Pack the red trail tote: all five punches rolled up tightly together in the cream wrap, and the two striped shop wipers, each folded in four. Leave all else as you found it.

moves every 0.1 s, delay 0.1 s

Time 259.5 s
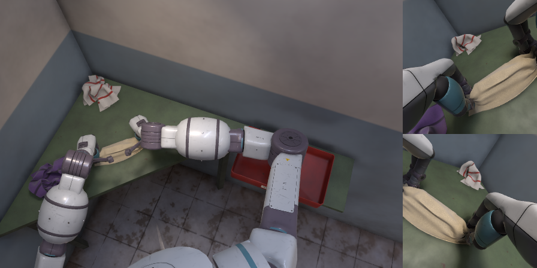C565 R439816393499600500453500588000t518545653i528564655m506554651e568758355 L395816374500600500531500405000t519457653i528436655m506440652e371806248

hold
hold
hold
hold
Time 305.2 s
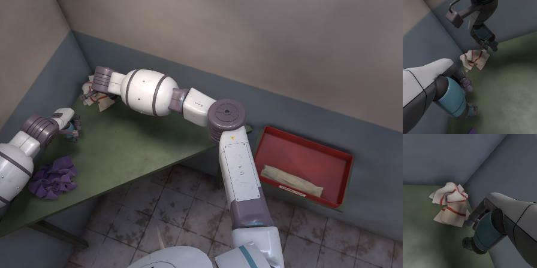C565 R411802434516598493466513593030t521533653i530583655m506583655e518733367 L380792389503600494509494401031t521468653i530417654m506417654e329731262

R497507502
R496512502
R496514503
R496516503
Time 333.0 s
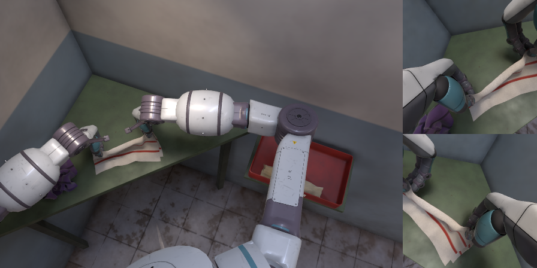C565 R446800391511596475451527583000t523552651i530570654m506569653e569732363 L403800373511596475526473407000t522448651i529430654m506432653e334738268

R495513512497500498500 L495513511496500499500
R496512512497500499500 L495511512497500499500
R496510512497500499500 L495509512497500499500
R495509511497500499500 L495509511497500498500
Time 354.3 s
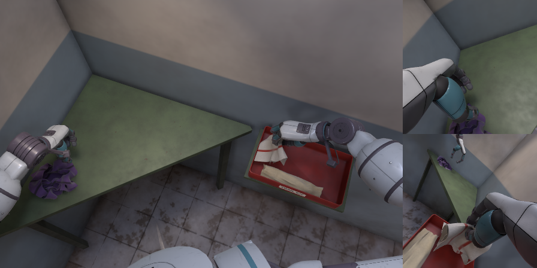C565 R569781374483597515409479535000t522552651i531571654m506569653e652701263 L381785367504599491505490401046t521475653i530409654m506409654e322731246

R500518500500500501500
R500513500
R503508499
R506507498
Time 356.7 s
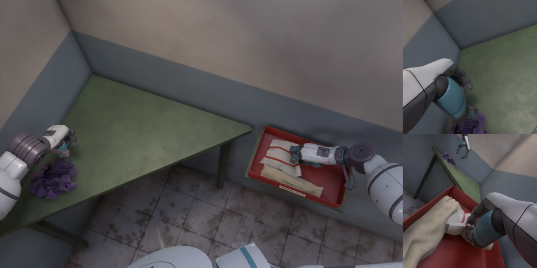C565 R591810368475595519411469534000t522552651i531571654m506569653e653713256 L381785368504599490505490401046t521475653i530409654m506409654e322731246

R503503499
hold
hold
R502501501501500499500
R504502501503499499500
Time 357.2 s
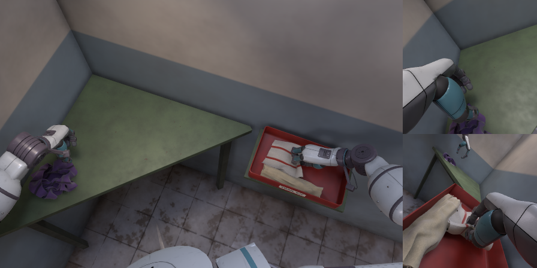C565 R592811367475595519411470534000t522552651i531571654m506569653e653713256 L380785368504599490505490401046t521475653i530409654m506409654e322731246

R505502502504500499500e500508494
R504502502503500499500t502518493e500510493
R503501501502500499500t501509496i498491496m500501499
R503500500501500499500t500490501i499506499m500512501
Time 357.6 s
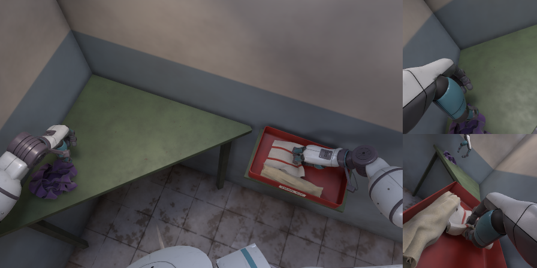C565 R594812368476594523410469532000t522552651i531571654m506569653e653715254 L381785367504599490505490401046t521475653i530409654m506409654e322731246

R502499499500500499500t499477502i499515500m500515501
R501498499499500499500t500475503i500517501m500516502
R501498500499500498500t500484501i500511501
R502499500t500494501
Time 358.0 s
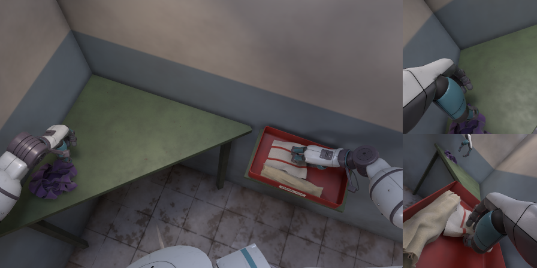C565 R595811368478595523410471532036t521530653i530587654m506586654e653715253 L381785368504599490505490401046t521475653i530409654m506409654e322731246

R502499499t500499500m500501500
R502498499500501499500
R503498498499501498500
R505497497499500497500
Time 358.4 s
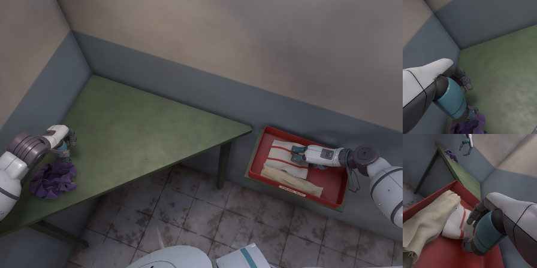C565 R596811368479595523410472532040t522528653i530588654m506588654e653714253 L381785368504599490505490401046t521475653i530409654m506409654e322731246

R507497496499500497500
R508497496499501497500
R508497496499501497500
R507496496498500497500
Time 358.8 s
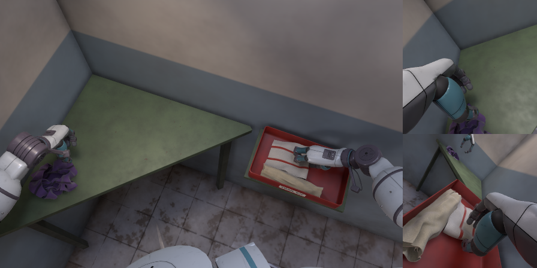C565 R598810366483596522409477533040t522528653i530588654m506588654e653711252 L381785368504599490505490401046t521475653i530409654m506409654e322731246

R505492497498500497500
R503488497498501496500
R501481496498501494500
R500476494497501493500
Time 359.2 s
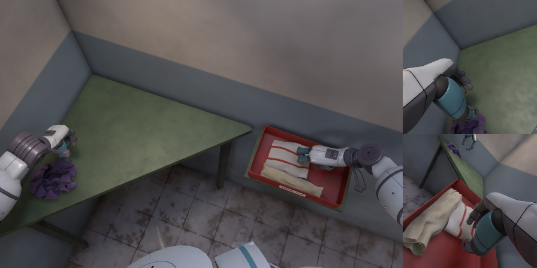C565 R601807365488597519408482535040t522528653i530588654m506588654e653708250 L381785368504599490505490401046t521475653i530409654m506409654e322731246

R497476496497504494500
R493480498497508497500
R490482499496510499500
R490483499496510499500
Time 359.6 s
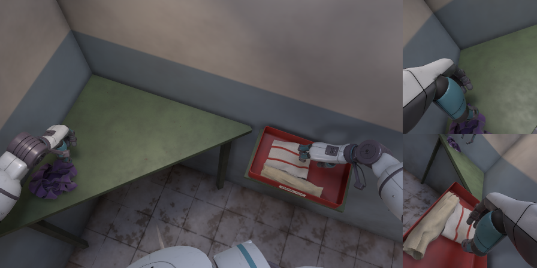C565 R600798363497599516409491541040t522528653i530588654m506588654e652698248 L380785367504599490505490401046t521475653i530409654m506409654e322731246

R490484499497510499500
R490484498497510499500
R490483498497510499500
R490483499497509499500
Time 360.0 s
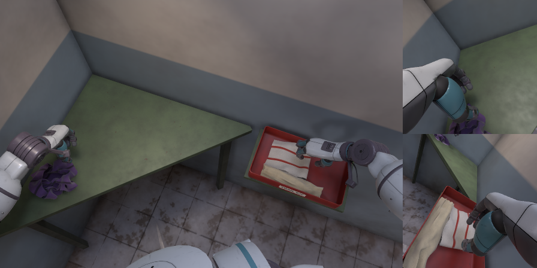C565 R596791362500599510416495554040t522528653i530588654m506588654e650689248 L381785368504599490505490401046t521475653i530409654m506409654e322731246

R491487500498507500500
R494491500499506500500
R497495500
hold
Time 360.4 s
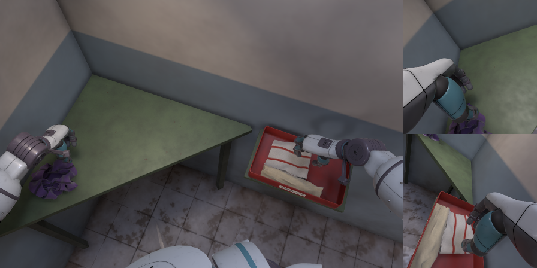C565 R593786361502600507423498564040t522528653i530588654m506588654e648681249 L380785368504599490505490401046t521475653i530409654m506409654e322731246

hold
hold
R502505501499500500500
R504511501498500499500
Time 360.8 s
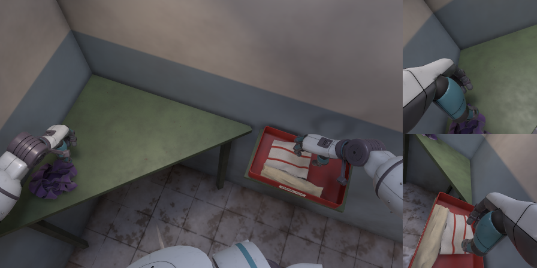C565 R592785361503600507423498564040t522528653i530588654m506588654e648680248 L381785368504599490505490401046t521475653i530409654m506409654e322731246

R506518502497500499500
R507522503496500499500
R508524504496500499500
R508525503496500498500
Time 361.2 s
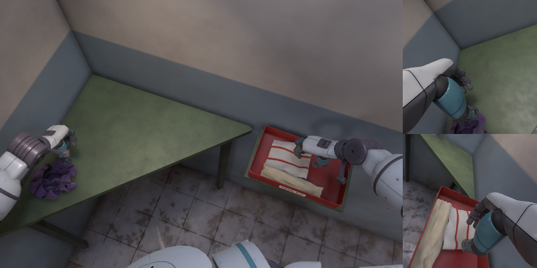C565 R595793362504600502423502564040t522528653i530588654m506588654e649682253 L381785367504599490505490401046t521475653i530409654m506409654e322731246

R508525503496500498500
R507524503496500498500
R506519503497500498500
R505515502497500499500
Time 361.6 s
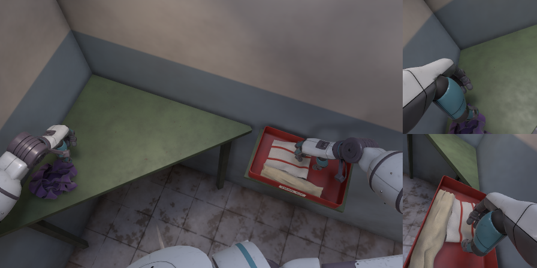C565 R598803363506600496423507564040t522528653i530588654m506588654e649686260 L381785368504599490505490401046t521475653i530409654m506409654e322731246

R503510500
R501508499
R501508500
R501511500
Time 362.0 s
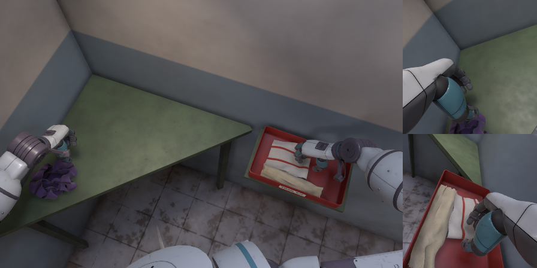C565 R599807363506600494423509564040t522528653i530588654m506588654e649687264 L381785368504599490505490401046t521475653i530409654m506409654e322731246

R501510500
R501508500
R501504499
R503501498
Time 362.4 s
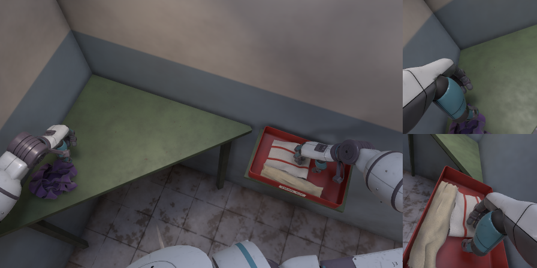C565 R600811363506600494424509564040t522528653i530588654m506588654e649689265 L381785368504599490505490401046t521475653i530409654m506409654e322731246

R505500498
R506500497
R507500497
R507500497
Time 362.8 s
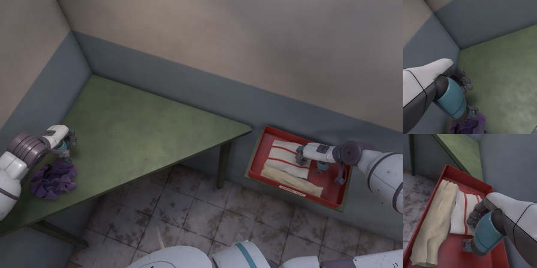C565 R602811362506600494423509564040t522528653i530588654m506588654e650689264 L381785368504599490505490401046t521475653i530409654m506409654e322731246

R507500497
R507500497
R508500497
R508500497
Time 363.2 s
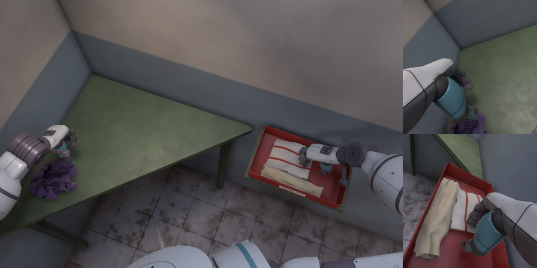C565 R605811361506600494423509564040t522528653i530588654m506588654e650689262 L381785368504599490505490401046t521475653i530409654m506409654e322731246

R506500498
R504500499
hold
hold
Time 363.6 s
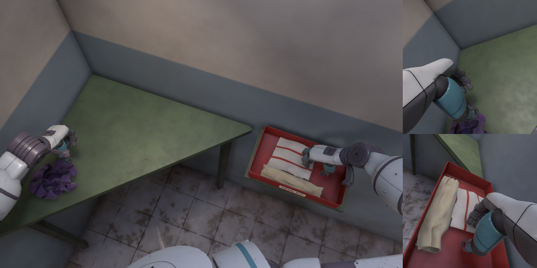C565 R607811360506600494423509564040t522528653i530588654m506588654e650689261 L381785367504599490505490401046t521475653i530409654m506409654e322731246

hold
R500494499t500499500i500501500m500501500
R500488499t500495500i500504500m500505500
R498487500501498501500t500492500i500508500m500508500
R495492502502495503500t500492500i500507500m500507500
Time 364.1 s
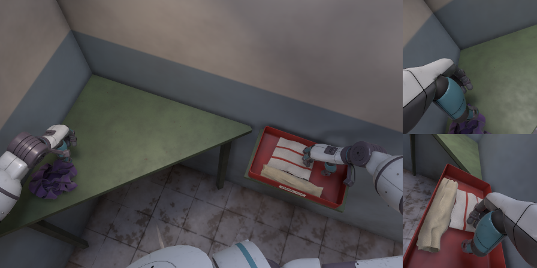C565 R607808360506600494423509564046t522525653i530591654m506592654e650688259 L381785368504599490505490401046t521475653i530409654m506409654e322731246

R492498503503492505500
R491503503503491505500
R491505503504490506500
R491504503504491506500
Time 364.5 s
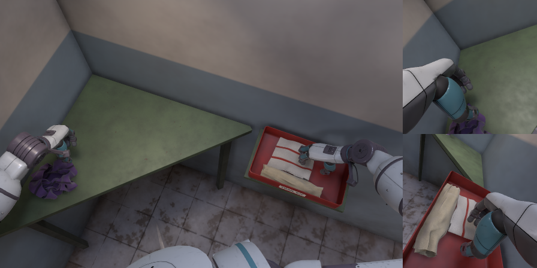C565 R603808361501600499416501555058t521519653i530597654m506597655e651693258 L381785368504599490505490401046t521475653i530409654m506409654e322731246

R492503502503492505500
R494503501502494503500
R497506501
R499508501
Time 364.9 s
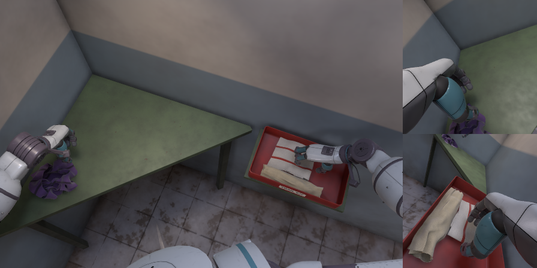C565 R600809362494600503411493545058t521519653i530597654m506597655e652699258 L381785368504599490505490401046t521475653i530409654m506409654e322731246

R500512500
R500514500
R500513500
R500510499
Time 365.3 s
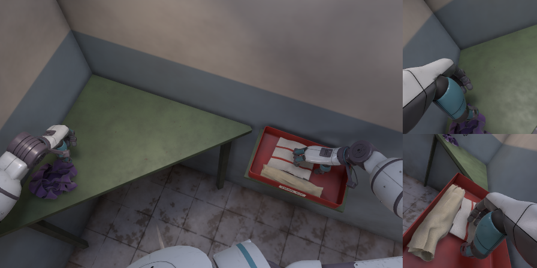C565 R600814363494600503411493545058t521519653i530597654m506597655e652700260 L381785368504599490505490401046t521475653i530409654m506409654e322731246

hold
R500505500
R501505500500500501500
R501505500
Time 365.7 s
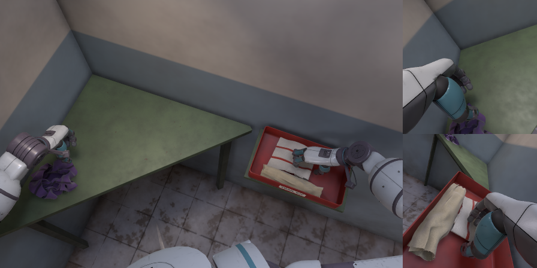C565 R600815363495600503411494545058t521519653i530597654m506597655e652701261 L380785367504599491505490401046t521475653i530409654m506409654e322731246

Rt500500501
hold
Rt500502501i500498501m500498500
R501505500500500500500t500503500i500499500m500499500
R501505499t501508499i500495499m500498499
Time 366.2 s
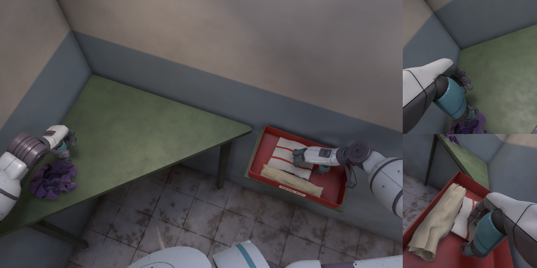C565 R600815362495600502411495546056t521520653i530597655m506596654e652700261 L380785367504599491505490401046t521475653i530409654m506409654e322731246

R501505499499500499500t501517497i500489498m500495499
R502505499t501518497m500495499
R502504499499500498500t502521496i500486498m500492499
R504503498t501518496i500485498m500491499
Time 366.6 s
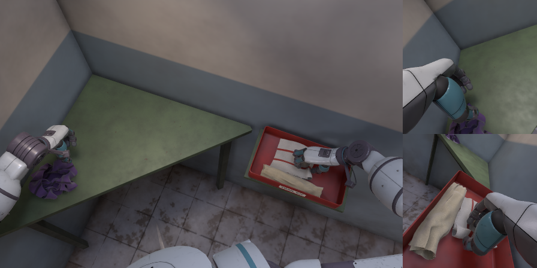C565 R600815362496600501411496546033t522536651i530588653m506591653e651700262 L380785367504599491505490401046t521475653i530409654m506409654e322731246

Rt501514497i500487498m500491499
R504503498i500491499m500493499
Rt500503500i500496500m500495500
R503502498t500500501i500498501
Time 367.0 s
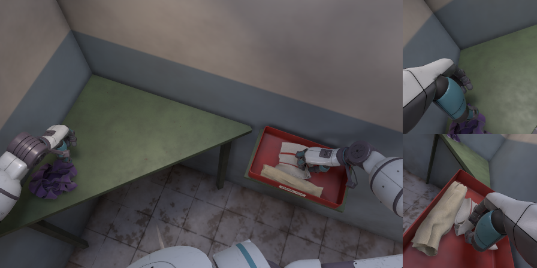C565 R602815362498600501411497546008t523549648i530575652m506580652e651700262 L381785367504599490505490401046t521475653i530409654m506409654e322731246

R503503498t500497502i500500501m500499501
R504503498m500499501
R504503498t499497502
R504503498t500500501i500499500m500498500
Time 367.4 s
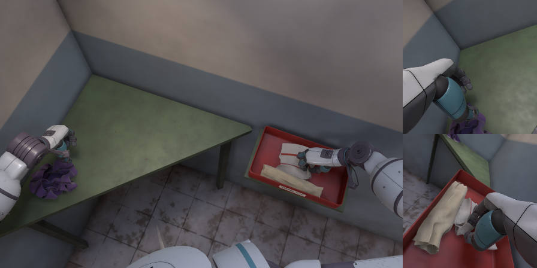C565 R602815361497600501411497546010t523546651i530575653m506578653e651699261 L380785367504599491505490401046t521475653i530409654m506409654e322731246

R504503498t500504499i500496500m500497500
R504503498t501509497i500494499m500496499
R504504498t501514496i500491498m500494499
R504504498t501515495i499490497m500494498
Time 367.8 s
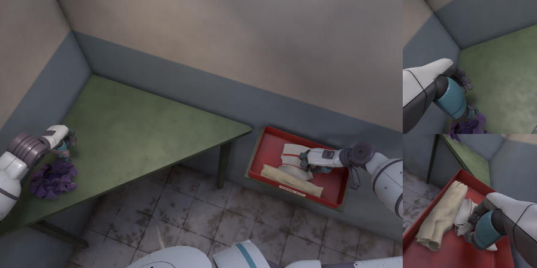C565 R604815360497600501411497546004t522549650i530573653m506575653e652699260 L380785367504599491505490401046t521475653i530409654m506409654e322731246

R503503499t502515494i499489496m500495498
R503503498t502516493i499487496m500494498
R504503498
Rt502516494
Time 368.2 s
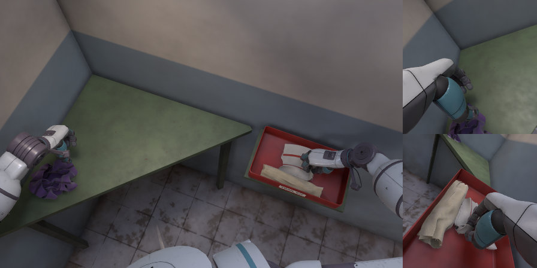C565 R605815360497600501411497546001t522550650i529572653m506572652e652699259 L380785367504599491505490401046t521475653i530409654m506409654e322731246

R504503499t502518493i500487495
R504503499i500486495m501495498
hold
hold
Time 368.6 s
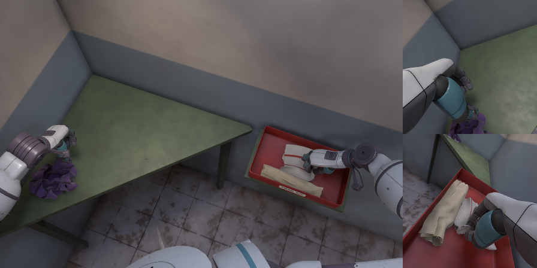C565 R606815360497600501411497546001t522550651i529572653m506571652e652699259 L380785367504599491505490401046t521475653i530409654m506409654e322731246

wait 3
R500499500
R499493501500500498500
R497484502
R495477502499500499500
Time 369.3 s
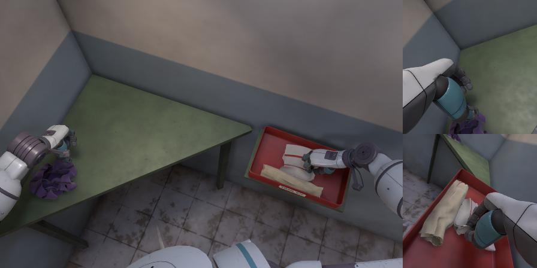C565 R606814360498600501411498546000t522550651i529571653m506571652e652698258 L381785368504599490505490401046t521475653i530409654m506409654e322731246

R494475502499500499500t502519493
R494475503
R492476504m500494498
R491477503i500486495
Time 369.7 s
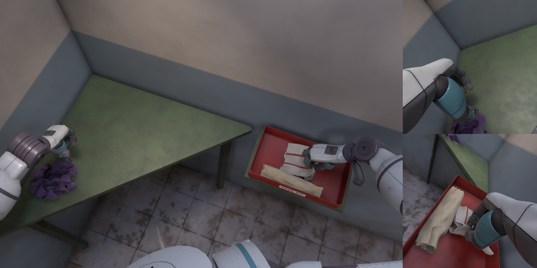C565 R603804361500600500411500546000t522551651i529571653m506571652e651695256 L380785367504599490505490401046t521475653i530409654m506409654e322731246

R490477503500500500500
R489476503501500499500t502519492i500485495
R489477503m500494498
R489477503t502520492
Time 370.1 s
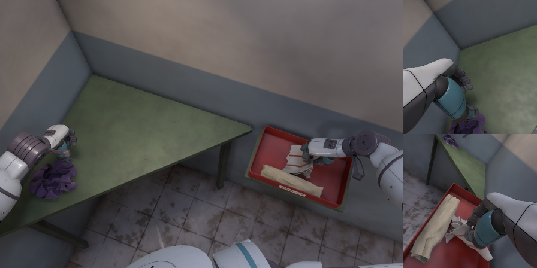C565 R599794362501600501411500546000t522550651i530571654m506571653e651691255 L381785368504599490505490401046t521475653i530409654m506409654e322731246

R489478504i499485494m501493498
R489477504501500500500t502521492
R489477503
R489477503501500500500
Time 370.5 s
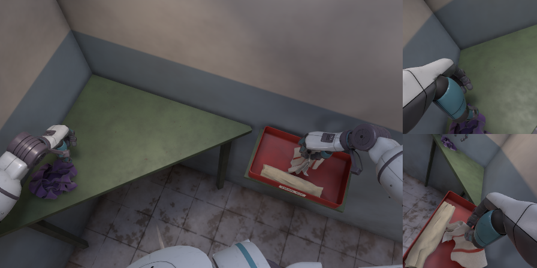C565 R595785363501600502411500546000t522550651i529571654m506570653e650689254 L381785368504599490505490401046t521475653i530409654m506409654e322731246

R489477503i500484494m500493497
R490478503
R491482503501500500500t502522491
R494487502e501502499
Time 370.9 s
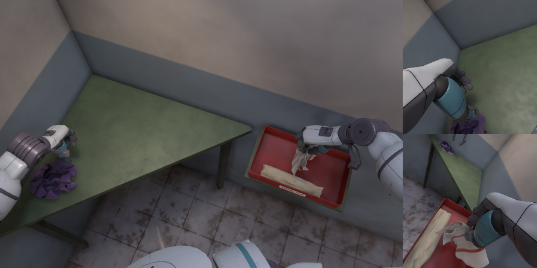C565 R590775364501600502411500546000t522550652i530571654m506570654e650687253 L381785367504599490505490401046t521475653i530409654m506409654e322731246

R497493501
hold
R500501500
hold
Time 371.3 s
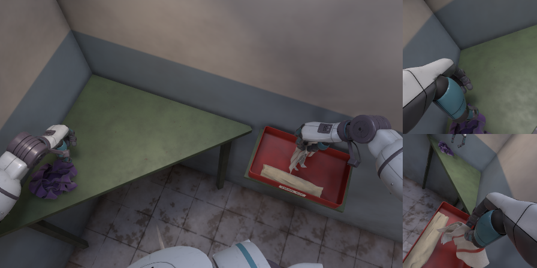C565 R589771365501600503411500546000t522550652i530571654m506570654e650687252 L381785367504599490505490401046t521475653i530409654m506409654e322731246

hold
hold
hold
hold
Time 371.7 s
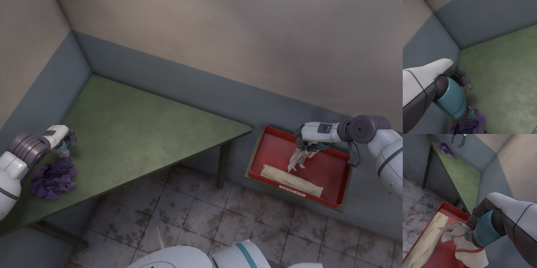C565 R589771365501600503411500546000t522550652i530571654m506570654e650687252 L381785368504599490505490401046t521475653i530409654m506409654e322731246

hold
hold
hold
hold
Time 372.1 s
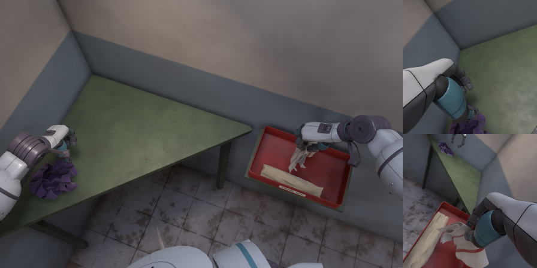C565 R589771365501600503411500546000t522550652i530571654m506570654e650687252 L381785368504599490505490401046t521475653i530409654m506409654e322731246

hold
hold
hold
hold
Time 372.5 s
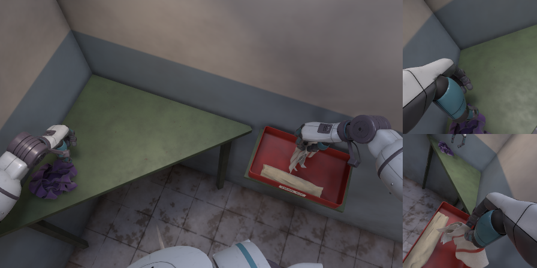C565 R589771365501600503411500546000t522550652i530571654m506570654e650687252 L381785368504599490505490401046t521475653i530409654m506409654e322731246

hold
hold
hold
hold
R491499501500501500500 L501500500500499499500
